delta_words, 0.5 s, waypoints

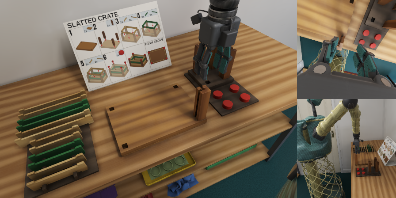R 153 344 454, -3 100 0, 92 2 38, 54. Base. Camera 1361, -6 71 70, 100 9 0

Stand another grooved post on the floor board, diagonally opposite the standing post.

R right 113 down 14 away 165 tipright 1 B500500500
